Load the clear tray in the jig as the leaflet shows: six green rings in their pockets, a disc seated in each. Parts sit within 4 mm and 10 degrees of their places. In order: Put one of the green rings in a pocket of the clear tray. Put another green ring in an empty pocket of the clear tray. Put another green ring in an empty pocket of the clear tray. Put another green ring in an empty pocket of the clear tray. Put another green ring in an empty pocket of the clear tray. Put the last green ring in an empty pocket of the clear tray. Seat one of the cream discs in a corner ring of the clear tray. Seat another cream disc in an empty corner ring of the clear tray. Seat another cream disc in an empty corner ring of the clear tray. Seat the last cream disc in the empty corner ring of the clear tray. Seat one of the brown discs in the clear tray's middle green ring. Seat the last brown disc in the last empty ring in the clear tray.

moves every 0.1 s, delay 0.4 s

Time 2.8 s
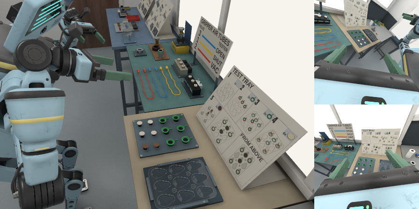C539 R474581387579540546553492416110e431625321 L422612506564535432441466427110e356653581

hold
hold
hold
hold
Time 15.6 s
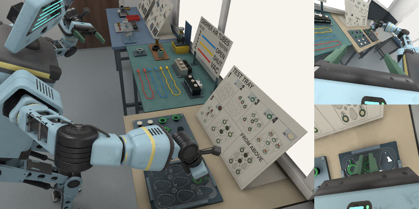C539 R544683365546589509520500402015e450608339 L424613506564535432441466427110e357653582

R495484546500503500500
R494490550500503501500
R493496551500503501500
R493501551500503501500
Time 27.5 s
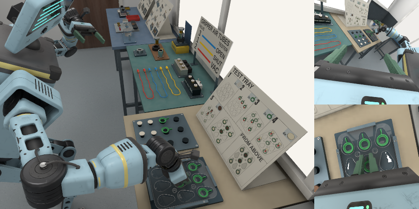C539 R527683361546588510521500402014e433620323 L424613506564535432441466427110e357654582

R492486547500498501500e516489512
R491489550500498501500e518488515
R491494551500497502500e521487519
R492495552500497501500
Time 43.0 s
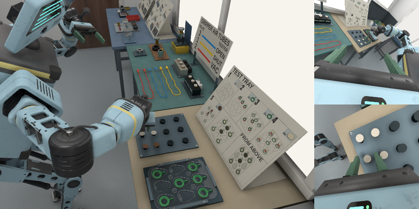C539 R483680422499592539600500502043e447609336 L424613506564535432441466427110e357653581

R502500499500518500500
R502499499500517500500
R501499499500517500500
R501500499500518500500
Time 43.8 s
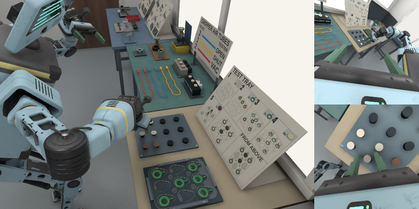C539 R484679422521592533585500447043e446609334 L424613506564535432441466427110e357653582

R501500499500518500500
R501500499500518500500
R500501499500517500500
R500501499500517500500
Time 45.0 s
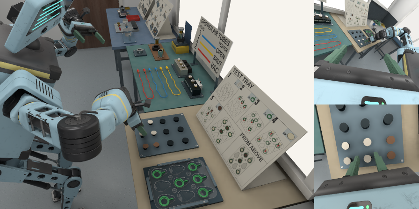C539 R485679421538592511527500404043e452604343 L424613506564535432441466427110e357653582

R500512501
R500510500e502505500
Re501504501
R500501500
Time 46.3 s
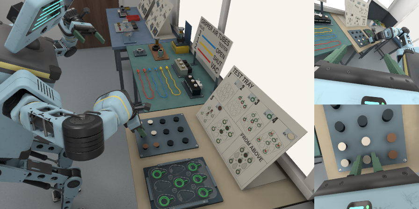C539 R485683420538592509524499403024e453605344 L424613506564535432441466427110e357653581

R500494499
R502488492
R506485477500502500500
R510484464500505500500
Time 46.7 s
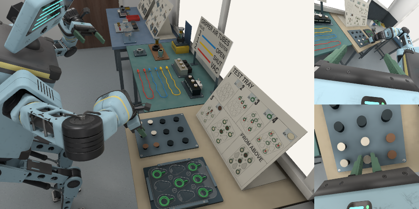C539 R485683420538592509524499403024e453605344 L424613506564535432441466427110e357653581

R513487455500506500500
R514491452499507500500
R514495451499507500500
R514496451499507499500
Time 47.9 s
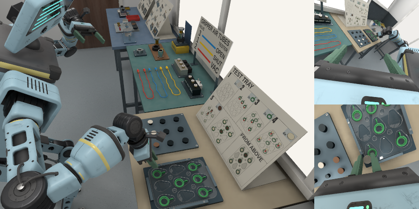C539 R499675371539592501502500400024e423629318 L424613506564535432441466427110e357653581

R509509469499506499500
R505507481499504499500
R503504492499502500500
hold
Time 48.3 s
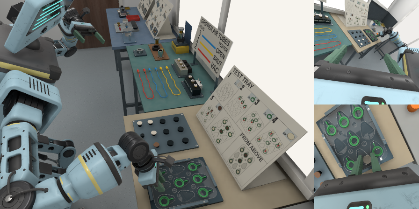C539 R505679348539592497491500400024e415636315 L424613506564535432441466427110e357653581

hold
hold
R501504500501500500500
R502508500
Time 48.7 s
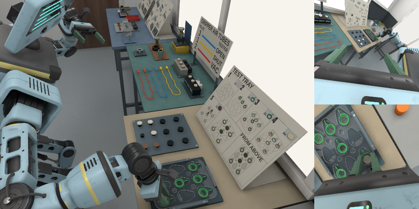C539 R506681343539592494487499401024e415637315 L424613506564535432441466427110e357653582

R502507500
R501503500500500500515
R500500500500500500509
hold
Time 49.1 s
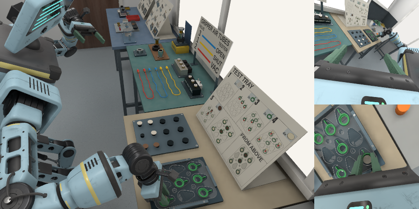C539 R507682343539592495487500401024e415637315 L424613506564535432441466427110e357653582

hold
R500499501
R498495505
R496490512500499500500
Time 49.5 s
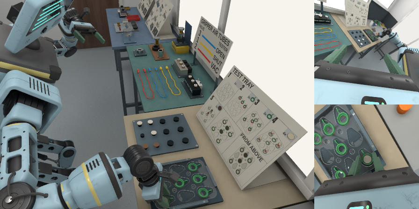C539 R507683343539592495487500401033e415637315 L424613506564535432441466427110e357653582

R493486526500497500500
R490485540500495501509
R487487548500493501500
R486490550500492500500
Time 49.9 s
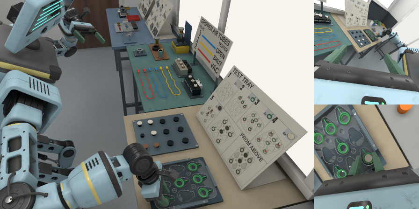C539 R506682344539592495487500401033e415636315 L424613506564535432441466427110e357653582

R485493551500493500500
R485496552501493500500
R486498553501492500500
R486498553500492501500
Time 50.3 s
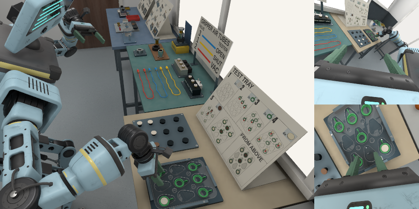C539 R501675365539592499497500400042e421632317 L424613506564535432441466427110e357653582

R485499552500493501500
R485500552500493500500e531471524
R486501552501492500500e531474529
R486503553501492501500
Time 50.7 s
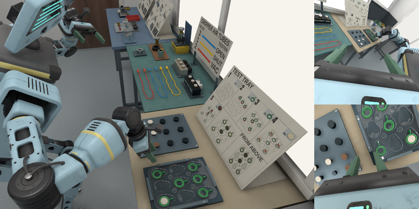C539 R496674385539592503507500400042e428624320 L424613506564535432441466427110e357653582

R486504552500493500500
R485505552500493500500
R486507550501492500500
R488509545501493500500e523492541
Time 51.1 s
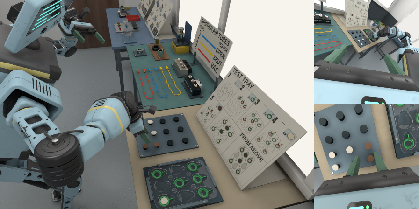C539 R489674411538592507519500402042e446606335 L424613506564536432441466427110e357653581

R491509533501494500500
R494507521500496500500
R497503510500498500500
hold
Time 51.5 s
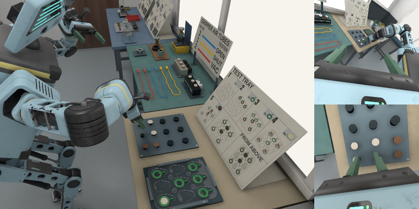C539 R483677432537592511529500404042e458598354 L424613506564535432441466427110e357653582

hold
hold
hold
R501507500
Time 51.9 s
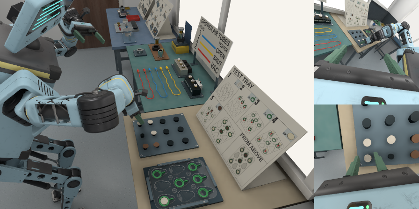C539 R481679438537592512533500406042e461598360 L424613506564535432441466427110e357653581

R502512500501499501500
R501510499
R500504499500500500500
R500502500
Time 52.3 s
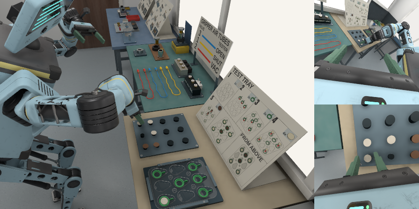C539 R481680438537592513533500406042e461598360 L424613506564535432441466427110e357653581

hold
R500500500
R500500500500500500478
hold
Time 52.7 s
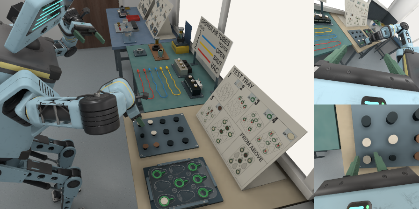C539 R482683438536592513534501406042e461600360 L424613506564535432441466427110e357653581

hold
hold
R500499499
R501494496
R502488490500501500494
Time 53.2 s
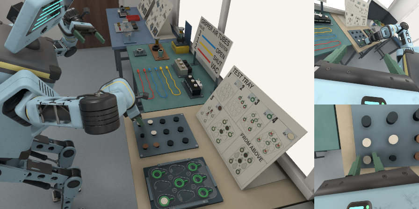C539 R482683438536592513534501406024e461600361 L424613506564535432441466427110e357653581

R506484476500503500500
R511484463500505500500
R514487454500507500500
R514492451500507500500
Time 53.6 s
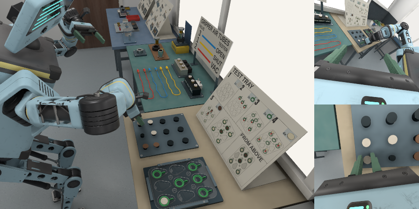C539 R482682437536592513534500406024e461599360 L424613506564535432441466427110e357653581

R515496450499508500500e472523459
R515498450499508499500
R515501449499508499500
R515502449500507500500
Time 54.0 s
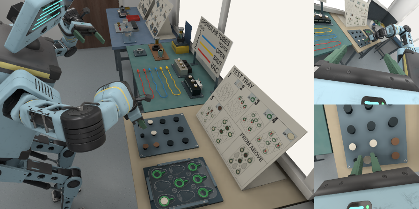C539 R487675420537592511526501403024e449603340 L424613506564535432441466427110e357653581

R515505450500507500500
R515507450499508499500
R514509452499508499500
R512510457500507500500
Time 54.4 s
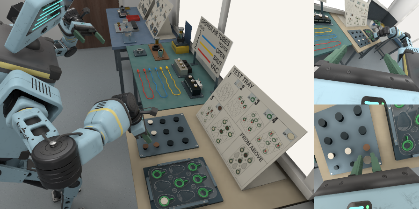C539 R493675398538592506515501401024e436616325 L424613506564535432441466427110e357653581

R509510468500506500500
R506509481499504499500
R503505492499502499500
R501501498500501500500
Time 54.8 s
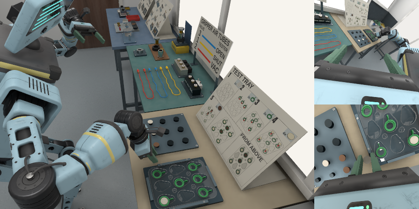C539 R499678376539592502504501400024e425628318 L424613506564535432441466427110e357653581

hold
R500500500
hold
R501503500
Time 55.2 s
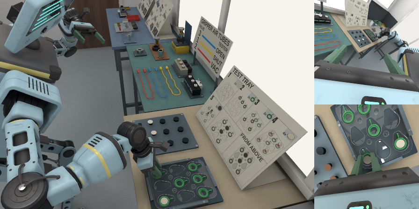C539 R501681369540592500499500400024e423630317 L424613506564535432441466427110e357653581

R501506500
R501505500
R501502501500500500515
R500500501499500500509
R500500500
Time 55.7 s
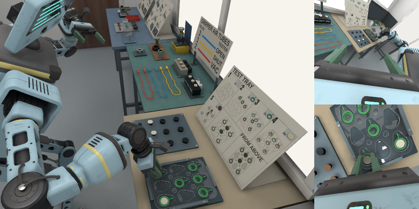C539 R501682369539592500498500400024e423630317 L424613506564535432441466427110e357653581

hold
R500499500
R499494504
R498489511
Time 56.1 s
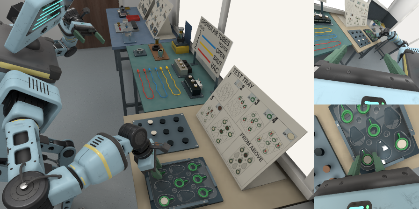C539 R502683369539592499498500400033e423629318 L424613506564535432441466427110e357653581

R497485525500497500500
R496484538500495500509
R495486547500494500500
R494491550501493500500e529470520
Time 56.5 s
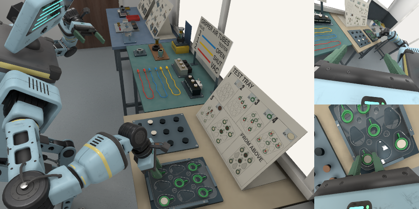C539 R501682370539592499498499400033e424629318 L424613506564535432441466427110e357653581

R494494551501493499500
R494497552500493499500
R494499553500493499500
R494501552501493500500
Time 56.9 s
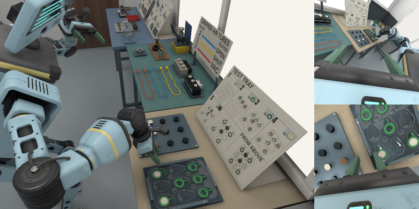C539 R500675387540592502506499400042e436615325 L424613506564535432441466427110e357653582

R494503552501493500500
R494505551501493499500e526488542
R494508549500492499500
R494510545500493500500
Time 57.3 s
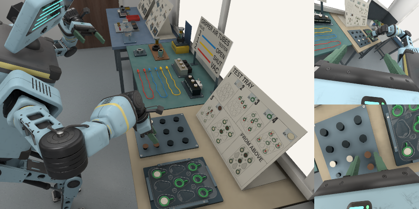C539 R498674407541591505515499401042e446605336 L424613506564535432441466427110e357653581

R496510533501494500500
R498508519501496499500
R499504508
R500502502500499500500
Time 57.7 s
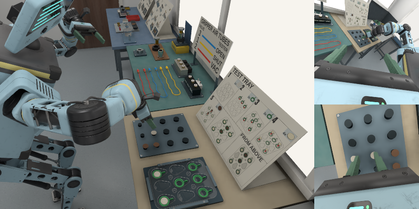C539 R495676430540591510526499403042e458599354 L424613506564536432441466427110e357653582

hold
hold
hold
hold
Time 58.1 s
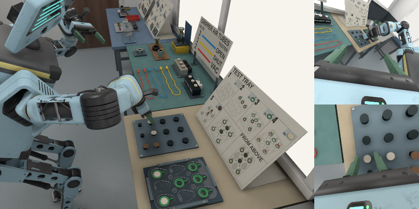C539 R494680440540591513531500405042e462598363 L424613506564535432441466427110e357653582

R500505500501500500500
R500509500
R500508500
R500504501
hold
